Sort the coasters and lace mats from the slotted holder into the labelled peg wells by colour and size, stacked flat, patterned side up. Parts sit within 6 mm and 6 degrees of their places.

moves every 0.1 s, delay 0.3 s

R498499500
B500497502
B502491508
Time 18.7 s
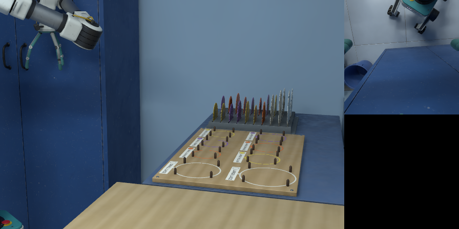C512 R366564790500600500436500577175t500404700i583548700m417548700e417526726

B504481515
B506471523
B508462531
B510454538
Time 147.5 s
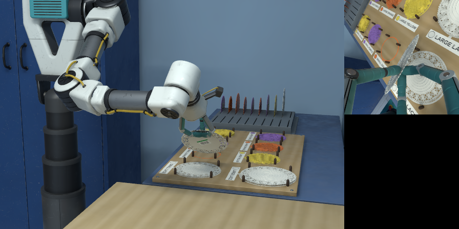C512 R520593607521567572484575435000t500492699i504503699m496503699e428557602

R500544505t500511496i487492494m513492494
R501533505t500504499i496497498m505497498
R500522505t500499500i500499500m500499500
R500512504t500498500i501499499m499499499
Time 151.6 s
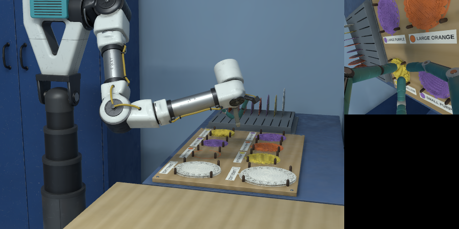C512 R557597684519564574421555473018t500485700i513508700m487507700e459580623

R537493561504511512500e548502533
R537494561504511512500e547500535
R537494561504511512500e546498537
R537494560504511512500e544496539
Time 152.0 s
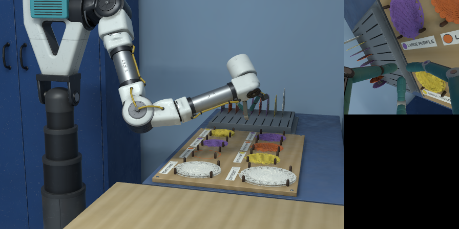C512 R570595705520563575411543487018t500485700i513508700m487507700e474582632

R538494560504512511500e543494541
R538495560504512511500e541492543
R538496560504512511500e540490545
R537496559504511512500e539487547
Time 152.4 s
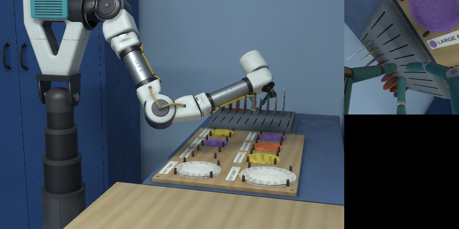C512 R583593726520562576405530500018t500485700i514508700m487507700e490582644

R538497559504511512500
R538497559504511511500
R538498559504510510500
R535499554503508507500e529477549
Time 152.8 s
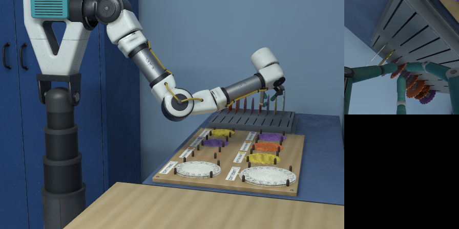C512 R596593746521562576402516514018t500485700i514508700m487507700e503579659

R530500548502506505500e525477546
R522502538
R513504527
R506505515
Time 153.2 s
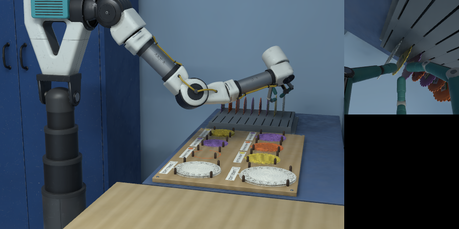C512 R610593767521561576403502525018t500485700i514508700m487507700e515572675

hold
R499499502
R498498500
hold
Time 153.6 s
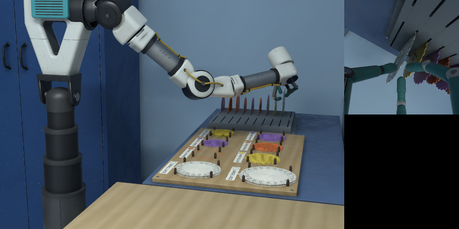C512 R616594778522561576404500528018t500485700i514508700m487507700e520567685

hold
R501503507t500504500i497498500m503498500
R503508515t500506500i495497500m505498500
R503509517t500506500m505498500
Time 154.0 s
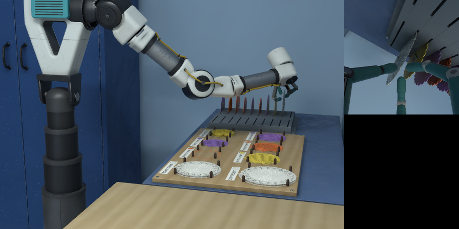C512 R616595778522561576404500528018t500485700i514508700m487507700e520567685

R502506512t500506500i495497500m505498500
Rt500506500i495497500m505497500
R499499501t500501500i499500500m505497500
Rt500503499i498498499m502498499
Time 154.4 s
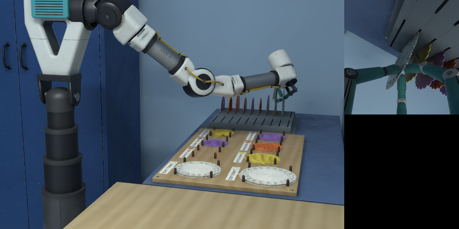C512 R618598783522561576404500528007t500491700i509505700m491505700e520566688

R499499500t500508497i493495497m506495497
Rt500512496i488492495m510493495
Rt500513495i487491494m512491494
hold
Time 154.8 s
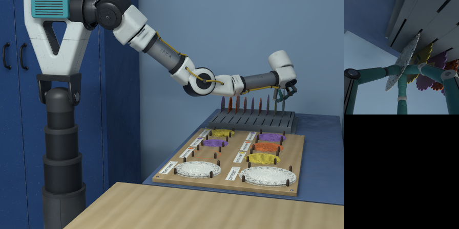C512 R618598784522561576404500528002t500492700i506505700m495505700e521565690

R498498499i489490494
R497494497
R496487494
R494472487
R493461482e504497488
R494466484
R496480491i490490495m511490495
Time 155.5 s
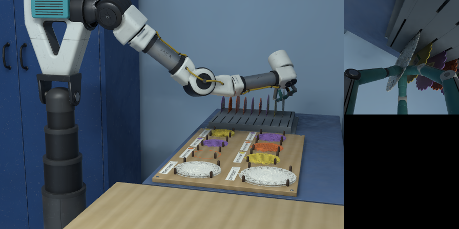C512 R618597783522561576404500528000t500494700i505504699m495505699e521566689

hold
hold
R494493486t500514495i488488494m513489493
R489488471500498499500t500516493i485487492m516487491
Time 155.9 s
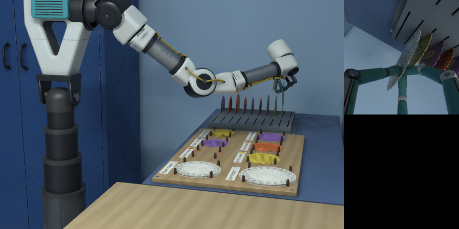C512 R616587778522561576404500528000t500494700i505504699m495504699e521565685

R483484454499497496500t500517493i484486492
R478482444498494494500m516486491e487511460
R473483438497492491500e483513457
R471485436497490490500e481512457
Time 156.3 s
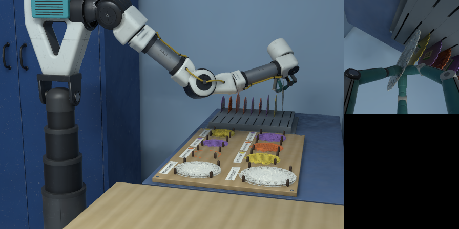C512 R615586775522561576404500528000t500494700i505504699m496504699e521566682

R469487436496489488500e479510456
R468489436496488488500e478509457
R467491436496488488500e476508458
R466493436496488488500e474507460
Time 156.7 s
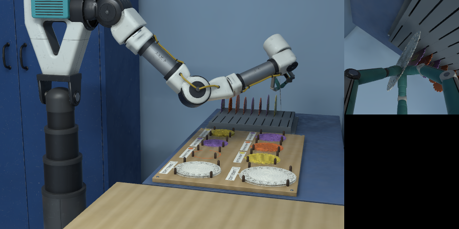C512 R608581755522561576403510520000t500494699i504504699m496504699e515571667

R465494437495489488500e472506462
R465495438495489488500i485486491m515486491e471506463
R464497438495489488500e469505464
R464498438496488488500e468504465
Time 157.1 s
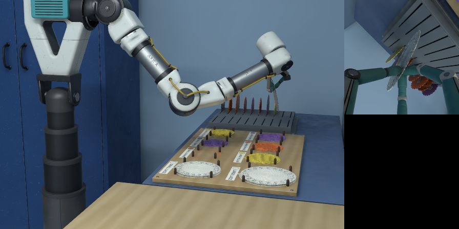C512 R597578734521562576403525507000t500494699i504504699m496504699e506575652

R463499438496488488500e466502467
R463499439496488488500i486486492e466501469
R463500440495489488500e464500471
R462501440495489488500e464499472
